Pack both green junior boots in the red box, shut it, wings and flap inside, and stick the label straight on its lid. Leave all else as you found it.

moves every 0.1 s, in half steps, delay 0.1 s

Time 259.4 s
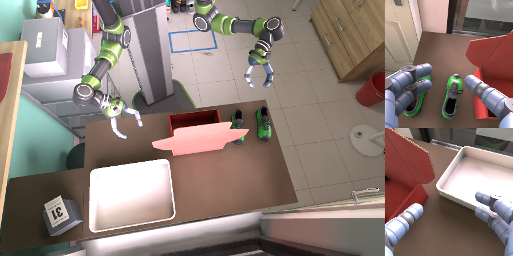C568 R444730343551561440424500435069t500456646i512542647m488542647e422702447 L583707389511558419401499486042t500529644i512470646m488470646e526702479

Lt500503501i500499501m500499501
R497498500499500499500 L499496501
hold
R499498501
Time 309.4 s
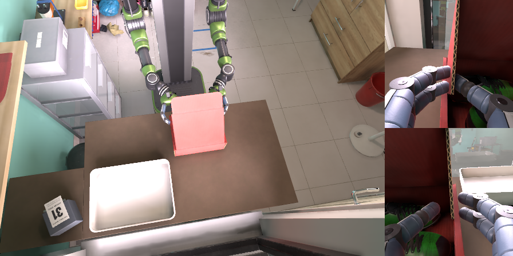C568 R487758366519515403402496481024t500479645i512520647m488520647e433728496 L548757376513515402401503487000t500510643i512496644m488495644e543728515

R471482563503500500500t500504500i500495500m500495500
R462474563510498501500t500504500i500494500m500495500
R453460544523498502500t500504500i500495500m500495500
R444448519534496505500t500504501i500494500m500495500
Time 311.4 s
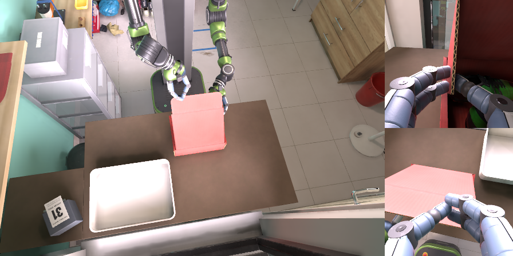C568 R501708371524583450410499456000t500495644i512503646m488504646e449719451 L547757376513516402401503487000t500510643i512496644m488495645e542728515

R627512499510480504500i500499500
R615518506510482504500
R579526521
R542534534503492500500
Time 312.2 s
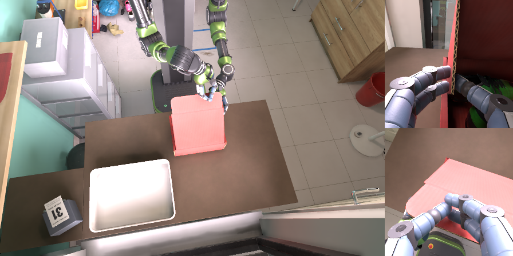C568 R529717377529587459418500442000t500495644i512503646m488504646e460716450 L547757376513516402401503487000t500510643i512496644m488495645e542728515

R491546530472496480500 Li500523486m500506497
R492552526471496478500
R492554517470496477500
R493556507470496477500
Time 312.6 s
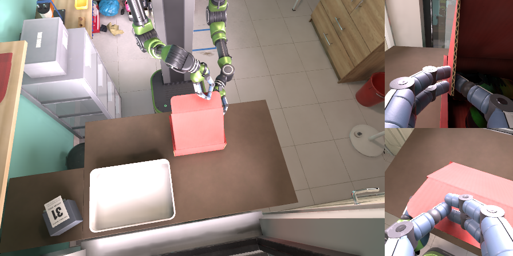C568 R528723382538576448419500441000t500495644i512503646m488503645e452723464 L547758376513516402401503487000t500510644i512496644m488495645e542728515

R494552500470496477500t500501500m500500501
R496548493471498478500
R497540489474498481500
R498534487478498482500
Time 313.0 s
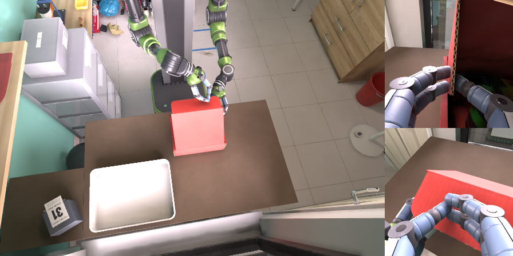C568 R527731382549560437421500439000t500495644i512503646m488503645e444727476 L547758375513516402401503487000t500510643i512496644m488495645e543728515

hold
R500512494493500493500
hold
hold
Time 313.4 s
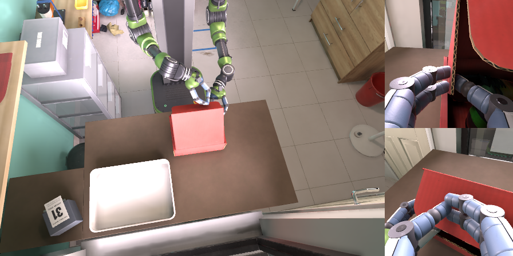C568 R527735380553550432421500438000t500495644i512503646m488503645e441728480 L547758375513516402401503487000t500510643i512496644m488495645e543728515

hold
Lt500484492i500518490m500504498
Lt500494497i500507497m500501499
Lt500501500i500499500m500499500
Ri500499500 Lt500502500i500498500m500498500
Lt500503500i500497500m500497500
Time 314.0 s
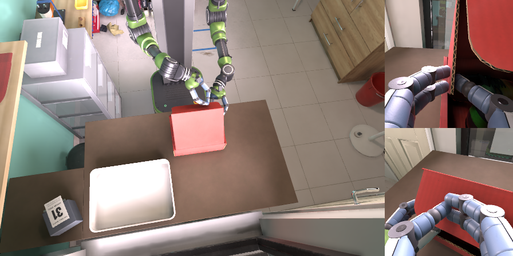C568 R527735380553549431421500439000t500495644i512503646m488503645e441728480 L547758375513516402401503488001t500511644i512494644m488494645e543728515

Rt500500499 Lt500504500i500497500m500496500
Lt500508501i500489501m500489501
Lt500506501m500489501
Rt500501500 Lt500504501i500491502
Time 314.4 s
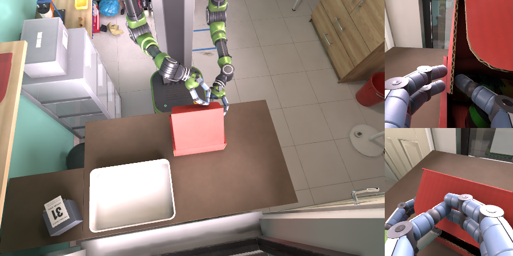C568 R527735380553549431421500439000t500494644i512503646m488502645e441728480 L547758376513516402401504488014t500517644i512487645m488486646e543728515

Lt500502501
hold
Lt500501500
Lt500501500i500499500
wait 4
L500500500
hold
hold
hold
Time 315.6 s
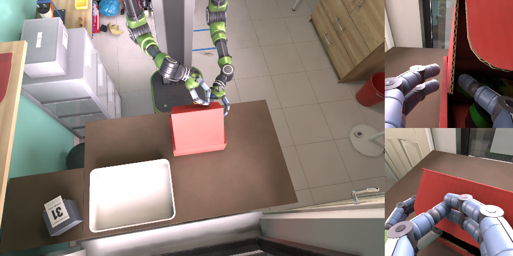C568 R527735380553549431421500439000t500494644i512503646m488502645e441728480 L547758375513516402401504488024t500521645i512480647m488481646e543728515

L504498523t500504500i500496500m500495500
L507498545t500513500i500487500m500487500
L516496565503500500500t500520500i500479500m500479500
L531492567507502501500t500518500i500481500m500481500
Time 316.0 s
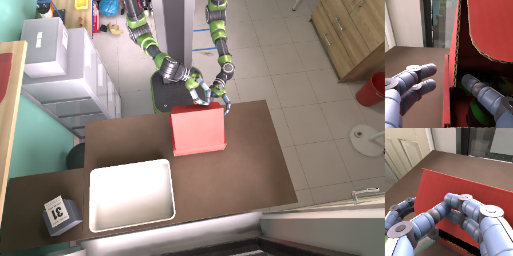C568 R527735380553549432421500439000t500494644i512503646m488502645e441728480 L548758380513516402401504488039t500529646i512473647m488473646e542728517

L559482545517504505500
Ri500499499m500502500 L587472516529504508500t500505500
L603464487537508507500
L604460468543510504500
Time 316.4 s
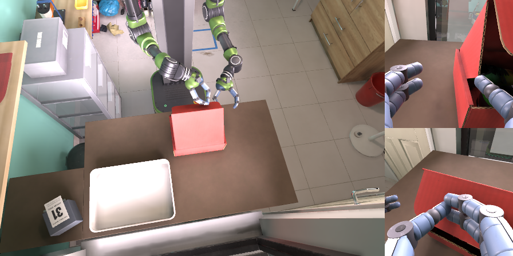C568 R527735380554549431421500439000t500494644i512503646m488502645e441728480 L558755386510527404400502491069t500543646i512457647m488458646e539728522

L588456450542516501500
Ri500499500 L566452436541520500500
L541446424538526497500
L523444414535528497500
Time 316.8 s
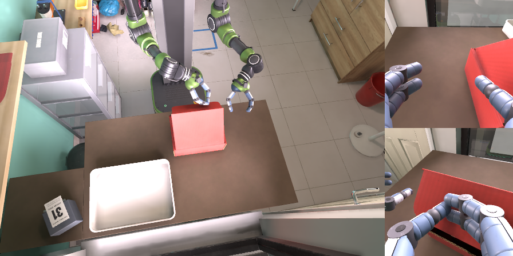C568 R527735380553550432421500439000t500494644i512503646m488503644e441728480 L572748377500549413400502501069t500544646i512457647m488457646e546728504

L511442409534530496500
L503444407532532495500
L487448406532532495500
L469458408531532493500
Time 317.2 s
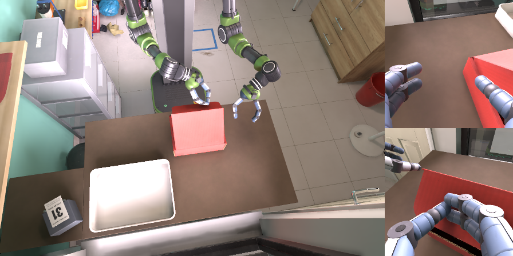C568 R527735380553550431421500439000t500494644i512503646m488503644e441728480 L574741364488563423401502517069t500544646i512457647m488457646e559722479

L439476416528530493500
L413494426525528494500
L393512441520522494500
L384522451517518494500
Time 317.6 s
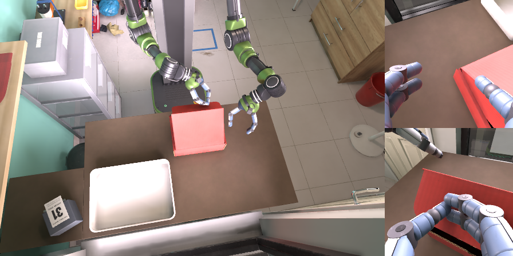C568 R527735380553550431421500439000t500494644i512503646m488503644e441728480 L563737348477577440407501537069t500544646i512457647m488457646e564710457

L383530459514516494500
L386530464513516495500
L405532479510512495500
L429532497506508497500
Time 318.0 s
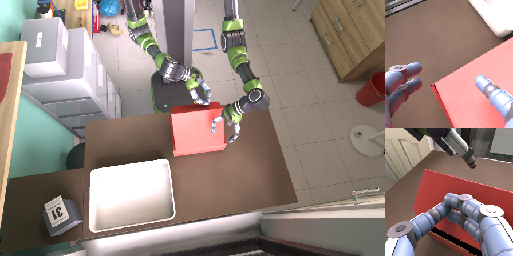C568 R527735380553549431421500439000t500494644i512503646m488503644e441728480 L544742341474583450411500546069t500544646i512457647m488457646e557704446

L457532514503504497500
L477532525
L491520522500502500500
L496510513
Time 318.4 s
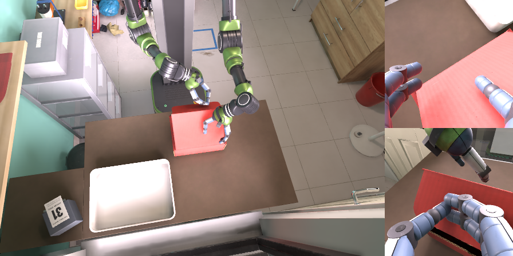C568 R527735380554549431421500439000t500494644i512503646m488502644e441728480 L536748343474584452412501548069t500544646i512457647m488457646e553704446

hold
hold
R501512493491500495500 L499502504t500501500
R502522486483502486500 L497504506
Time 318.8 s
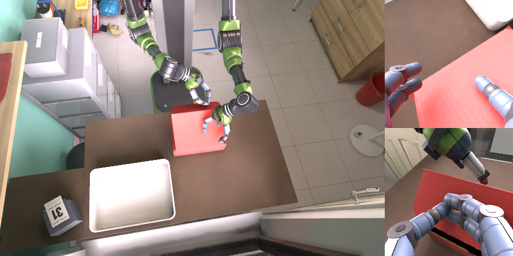C568 R527735380554549431421500439000t500494644i512503646m488502644e441728480 L536748343474584452412500548069t500543646i512457647m488457646e553705447

R502532483475502482500
R502534486474500481500t500500499 L497506509t500502500
R500540492475498482500 L498510511t500503500
R497542497477498481500 L498512514
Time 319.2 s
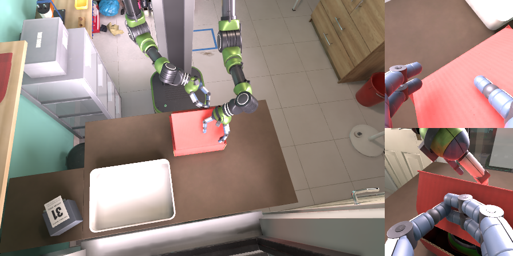C568 R528740378557535426421500439000t500494644i512503646m488502644e439728483 L536749344474584452412500548068t500542645i512457647m488457646e553706448

R497546503478498482500t500501500 L498514517t500504500
R496548510481498485500 L496516519500502500500
R495550511484500488500t500501500 L496518519498508496500
R496546510487500491500 L496516516498512493500t500505500
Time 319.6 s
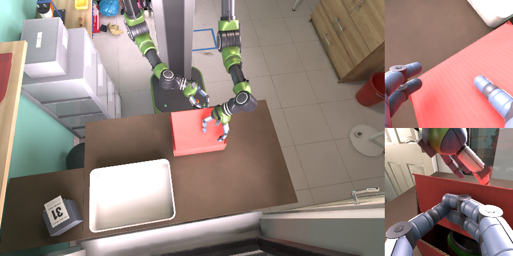C568 R527747379561520424422500437000t500493644i512500645m488502644e437728485 L536751346474584452412500548068t500542645i512457647m488457646e553707450

R497532506i500502501 L495512511498512493500
Rt500501500 Lt500505500
R500506497499500499500 L497506506
Lt500506500
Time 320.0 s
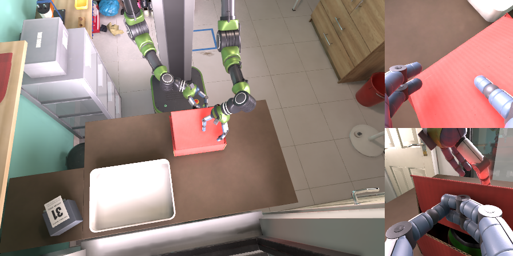C568 R527752381562515423422500437000t500493644i512499644m488502644e437729487 L535752347474584452415503553068t500543645i512457647m488457646e552708450

Rt500501499i500504501
Rm500501501
R500506497499500499500 L497506506500504497500t500506500
R499520501496500496500i500504502 L496508507498508496500
R497532506494500495500t500501500 L495512509497514492500t500507500
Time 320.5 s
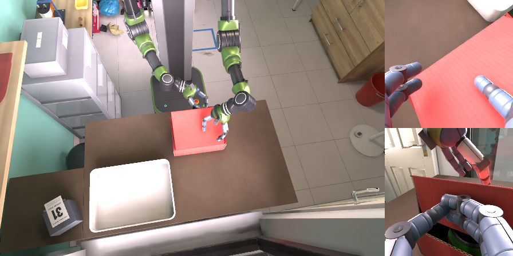C568 R527753381562514423422500437000t500493644i512499644m488502644e437729487 L535752347473584452415504553069t500543645i512457647m488457646e552708450

R499538507494500495500t500501500 L493514507497516492500
R499536507t500500499i500505502m500501501 L493516507495516490500
R497534506497500497500t500500499 L493516507497514492500
R497524506 L495514509497512492500
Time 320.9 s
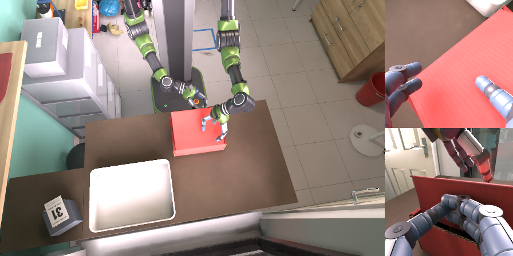C568 R527758383563510423422500437000t500492644i512499644m488502645e437729487 L535754348473584452420508559070t500545645i512457647m488457646e552707450

R497512506 L496514507498510493500
R496500513 L495514509498512493500t500505500
R491492524 L495518509497514492500
R486486536i500504502 L493522510495518487500
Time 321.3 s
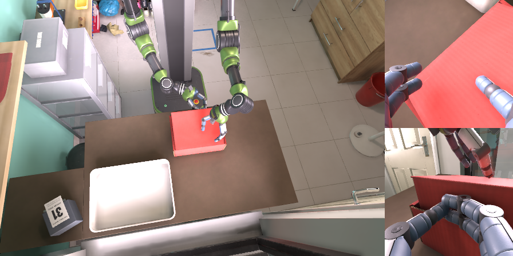C568 R526762384563509423423500437000t500492643i512500644m488501645e437729487 L534755348473584452424512563070t500545645i512457647m488457646e551707449

R483482542 L492524509492522485500t500504500
R483484539t500504499i500498499m500498499 L490526507493520488500
Rt500513493i500490495m500490495 L493526507t500502500
Rt500521488i500483491m500484491 L497524506498506496500t500501500
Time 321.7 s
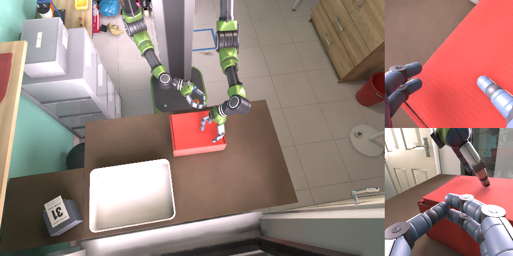C568 R524760390563509423422500437000t500493643i512503645m488502645e433729493 L533759349473584452432519571073t500547645i512457647m488457646e550707449

Rt500515492i500488494m500488494 L500522503
Rt500507497i500494497m500494497 L501522501t500501500
Rt500500501i500499500m500499500 Lt500501501
R500500500t500495502i500503501m500503501 Lt500501501
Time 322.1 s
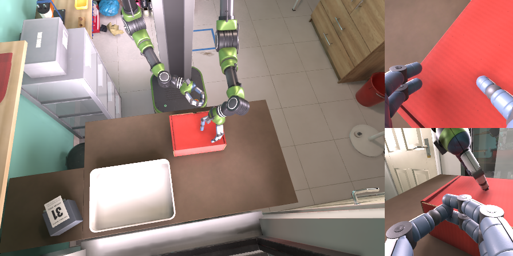C568 R523759392563509423422500437000t500497641i512501644m488501644e432728494 L532761349472584453434519573071t500546645i512457647m488457646e550706448

Ri500503501m500503501 Lt500500501
Ri500502501
hold
Rt500504499i500497499m500497499
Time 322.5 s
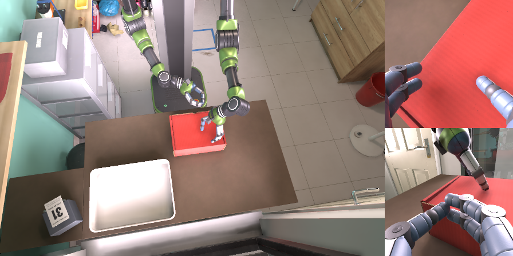C568 R523759392563509423422500437000t500492643i512504646m488504646e432728494 L532761349471584454434518573071t500545645i512457647m488457646e550706448

Rt500514494i500489495m500490495 Lt500500501
R503500500t500522487i500482490m500483490 Lt500499501
R503502500t500518489i500485492m500486492 Lt500499502
Rt500510495i500491496m500491496
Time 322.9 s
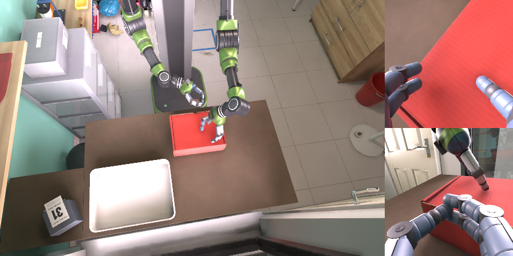C568 R523759392563509423422500437000t500498641i512501644m488501644e432728494 L532761349471584454434518573071t500545645i512457647m488457646e550706448

Rt500502499i500497498m500497499
Rt500496502i500502501m500502501 L501520501t500499501
Rt500495502i500503501m500503501
hold
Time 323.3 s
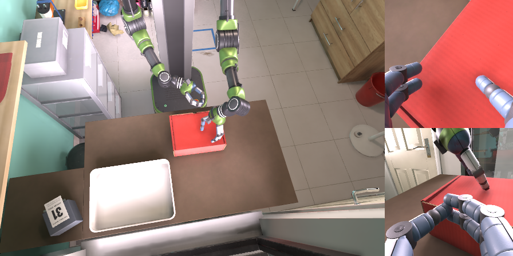C568 R523759392563509423422500437000t500496642i512502645m488503645e432728494 L532761350471584454434518573071t500545646i512457647m488457646e550706448

R497498500 L501516501t500496500i500504500m500504500
R476490505500502506500t500493502i500506501m500505501 L501500501t500495500i500505500m500505500
R449480510500502511500t500486502i500514501m500513501 L503480503497498494500i500505500m500505500
R417468515501504520500t500482502i500519501m500518501 L502458507501494499500t500495500i500505500m500505500
R393458521499506527500 L496438519506490505500t500495500i500505500m500505500
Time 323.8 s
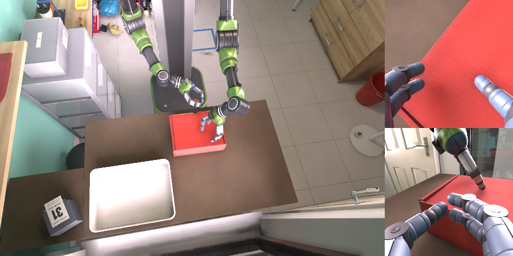C568 R520758392562511422422498437005t500487644i512509646m488509646e431728497 L532761350472584454434518573064t500542646i512461647m488461646e550707448

R378456520500508533500 L493442531512484511500t500495500i500505500m500505500
R370460513498508537500t500498500 L491456541516480515500t500495500i500505500m500505500
R370470499498510540500 L492474544520478519500t500495500i500505500m500505500
R371482486498510540500t500501500 L491482541522476521500t500495500i500505500m500505500
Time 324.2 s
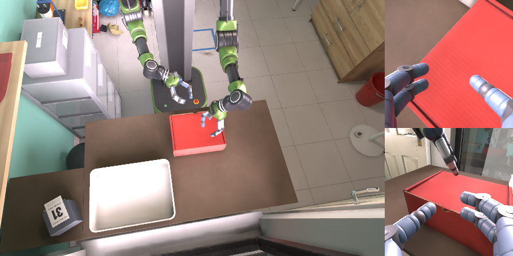C568 R501751395557521421422484440032t500474645i512523647m488523647e428726510 L531752354472586457428511568052t500536646i512467647m488467646e550709452

R370490475499510542500 L491486541523476522500t500495500i500505500m500505500
R370494469500510544500i500499500 L490488543523476522500t500494500i500505500m500505500
R369496465499510545500t500501500 L492486544522476521500t500494500i500505500m500505500
R369496465500512547500 L490486546522476521500t500494500i500505500m500505500
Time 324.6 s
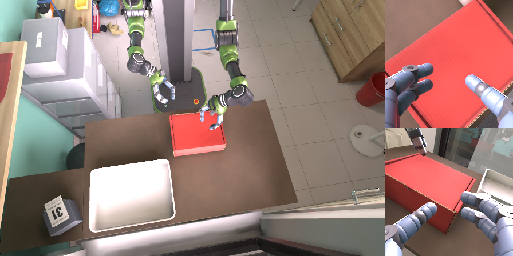C568 R478749391547533418425465444032t500475645i512524647m488523647e433726514 L530749361467587464418493557040t500530646i512472647m488472646e551712456

R369498465500512547500 L490486546522474521500t500494500i500505500m500505500
R371498465500512547500 L490488546523474522500t500494500i500505500m500505500
R371500465499510545500 L492488544523476522500t500494500i500505500m500504500
R372500467500510547500 L492488544522476521500t500494500i500505500m500505500
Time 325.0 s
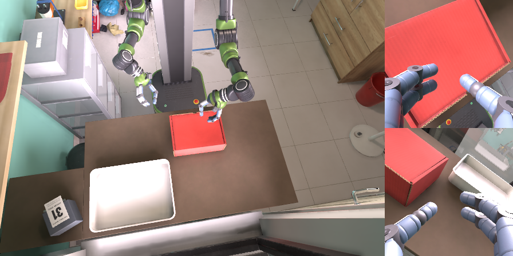C568 R456749385531543415434446448030t500476645i512523647m488523647e437727509 L528747368462587470413476542027t500522646i512478647m488478646e551716462

R372502470499510548500 L492488544522476521500t500494500i500505500m500504500
R372502473499510548500 L492486544522476521500t500494500i500505500m500504500
R372504476499510548500 L491488541519478521500t500494500i500505500m500505500
R370506477500510547500 L493490537518480519500t500494500i500506500
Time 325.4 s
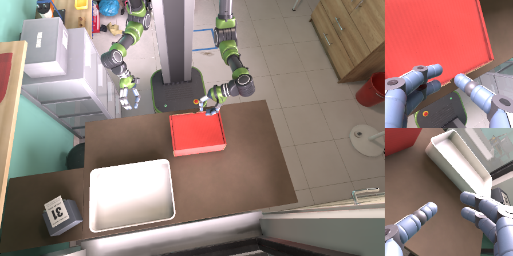C568 R434750380514549414448429452030t500476645i512523647m488523647e438728502 L527745376455586475411461525014t500515646i512484647m488483646e551719469

R373508480500510547500 L495494526t500494500i500506500m500505500
R373508480499510548500 Lt500494500i500506500m500505500
R376508480499510548500 L499498504501498501500i500506500m500505500
R379508480500510547500 Li500505500m500505500
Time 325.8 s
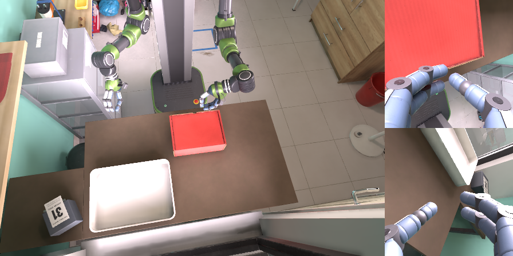C568 R414751377498550413464419454030t500476645i512523647m488523647e437728496 L525744380450584478413452514003t500509646i512490647m488488646e551721473

R396506485500510541500 Lm500505500
R418504489500508533500 Lt500499499m500501500
R452502493 L500498503t500494497i500505497m500504498
R476500497 Lt500488494i500510495m500508496
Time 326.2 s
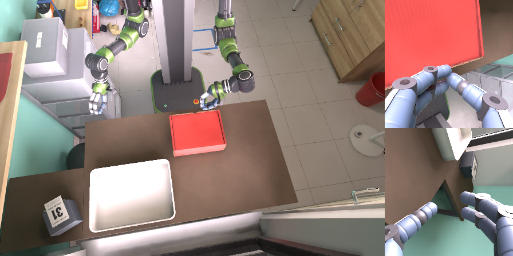C568 R392752374480546414485412456030t500476645i512523647m488523647e436729492 L525744380450584478413452513000t500506646i512495647m488494647e551721473

Lt500477486i500519490m500517491
Lt500483490i500514493m500512494
Lt500491495i500509496m500506497
Lt500499499i500503499m500501500
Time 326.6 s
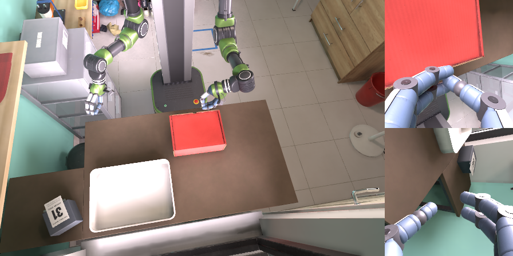C568 R389753373477546414488411456030t500476645i512523647m488523647e435729491 L525744380450584478413452514000t500501643i512497646m488496645e551721474

R490500505499496501500 Lt500502501i500499500m500498501
R468502511499490501500
R437504520500484500500
R409504527500476500500
R389506533500470500500 Li500501500
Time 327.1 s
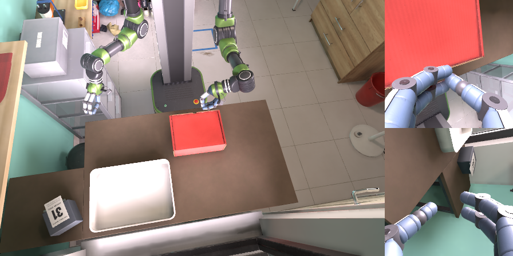C568 R385753374481545413490411456030t500476645i512523647m488523647e435729490 L525744380450584478413452514000t500503644i512495646m488494646e551721474

R379508535500468500500
R378508537500468500500
R378508537500468500500
R381506536500468500500
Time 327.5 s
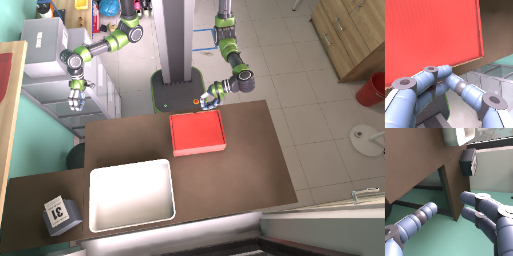C568 R366755380497545411498411455030t500476645i512523647m488523647e427728482 L525744380450584478413452514000t500503644i512495646m488494646e551721474

R382506535501468501500
R395506533501472501500
R415504527501478501500
R443502520500484500500
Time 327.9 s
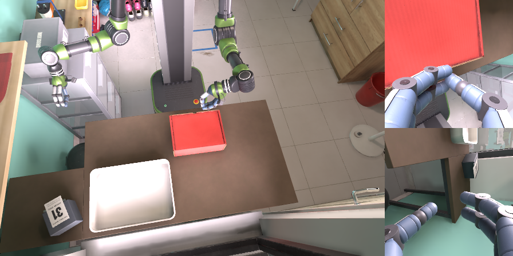C568 R346756385514545412507411455030t500476645i512523647m488523647e411724474 L525744380450584478413452514000t500503644i512495647m488494646e551721474

R471498511
hold
hold
hold
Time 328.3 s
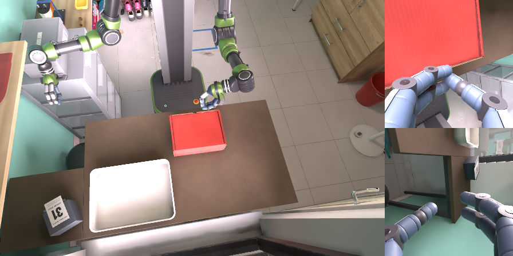C568 R339757387521545413510411456030t500476645i512523647m488523647e403721472 L525744380450584478413452514000t500503644i512495647m488494646e551721474

hold
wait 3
R502496504
hold
hold
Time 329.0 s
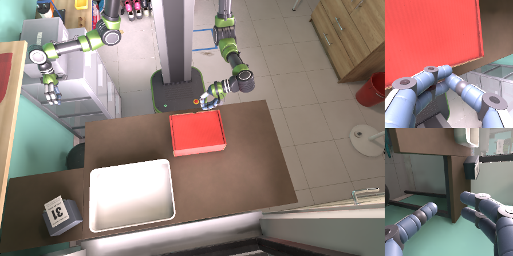C568 R339756388520545413510411456030t500476645i512523647m488523647e403721472 L525744380450584478413452514000t500503644i512495647m488494646e551721474

hold
hold
B504495505
B512486513
B521476523
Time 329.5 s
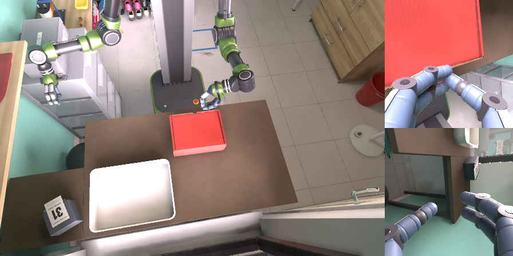C568 R339756386521545413510411456030t500476645i512523647m488523647e403721471 L526743380450584477413452513000t500503644i512495647m488494646e551721473

B528468531
B534460537
B539455542
B542453545
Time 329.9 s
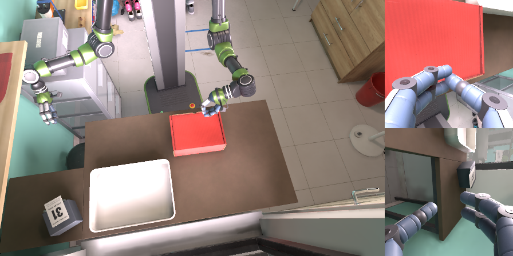C568 R341756356529545416514411457030t500476645i512523647m488523647e397721450 L527744369453584473412452504000t500503644i512495647m488494646e544721465

B542453546
R504496504 B541454545
B538457542
B533462537
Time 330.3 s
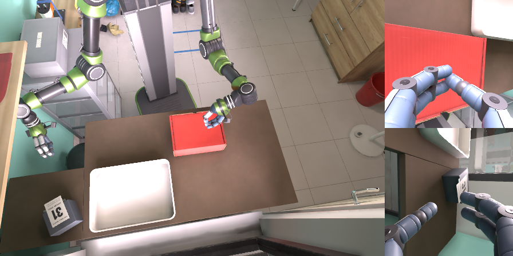C568 R348757316541545421520411459030t500476645i512523647m488523647e391721418 L530744354457584467412452492000t500503644i512495647m488494646e534721452

B527469530
B519477521
B511487512
hold
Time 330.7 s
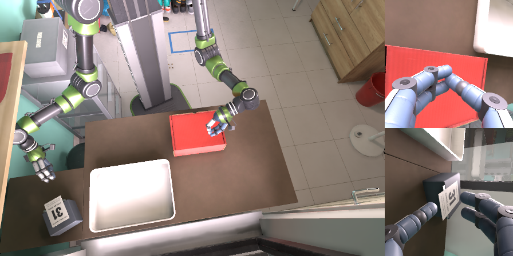C568 R354757293547545424523411461030t500476645i512523647m488523647e389722395 L533744345460584464413452485000t500503644i512495647m488494646e529722443

hold
hold
hold
hold
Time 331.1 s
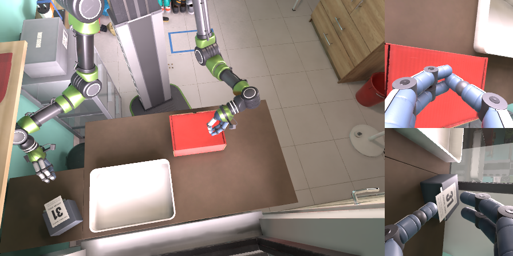C568 R355756294547545424523411462030t500476645i512523647m488523647e389722394 L534743346460584463414452485000t500503644i512495647m488494646e528722442

hold
hold
hold
hold
